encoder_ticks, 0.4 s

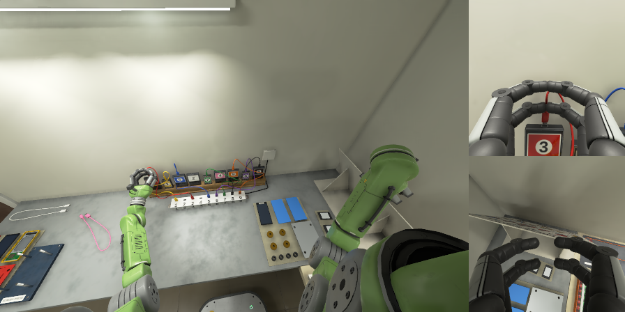R joints 46 2 43 105 100 148 -135, 355 -593 331, 16 -62 -77, -97 -26 0, 20, tips 18 -18 131, 18 18 131, -18 18 131, -18 -18 131. L joints 24 1 25 55 139 -40 -25, 693 349 206, 97 -5 22, -6 -100 3, 0, tips 19 5 131, 18 -4 132, -18 -7 131, -18 6 131. Torso joints 803. Base. Camera 112 -14 804, 71 -11 -69, -15 -99 0
2567,2071,2534,3246,3185,3728,515,20,18,-18,131,18,18,131,-18,18,131,-18,-18,131,2323,2057,2330,2678,3626,1592,1758,0,19,5,131,18,-4,132,-18,-7,131,-18,6,131,803,0,0,2048

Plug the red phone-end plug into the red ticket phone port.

2568,2071,2536,3246,3185,3729,513,21,18,-18,131,18,18,131,-18,18,131,-18,-18,131,2324,2043,2345,2688,3603,1603,1779,0,18,-17,112,18,28,100,-18,23,103,-18,-24,102,803,0,0,2048
